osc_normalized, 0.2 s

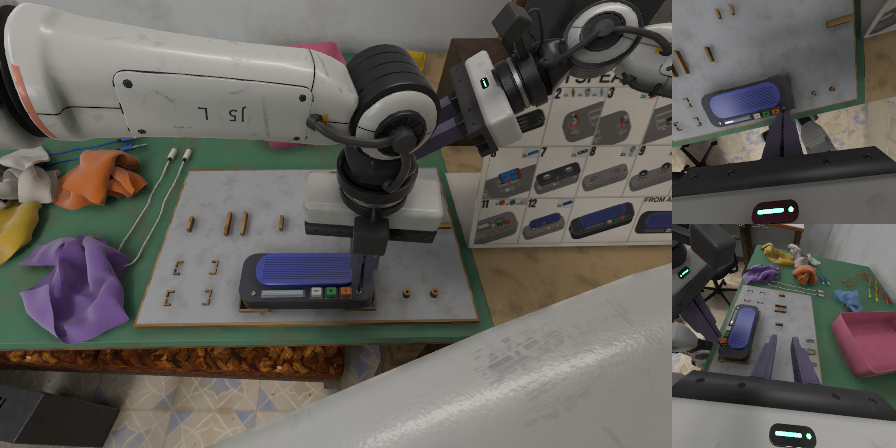R 454 -221 186, 31 71 -63, 93 -38 3, 26. L 318 -130 117, 0 0 -100, -43 -90 0, 2. Base. Head -21 54. Camera 138 -26 513, 55 -21 -81, -35 -94 0

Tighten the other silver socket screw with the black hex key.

[0.000, 0.000, 0.000, 0.000, 0.000, 0.000, 0.59, 0.000, 0.004, 0.000, 0.002, 0.000, -0.653, 1.00, 0.000, 0.000, 0.000, 0.000, 0.000]
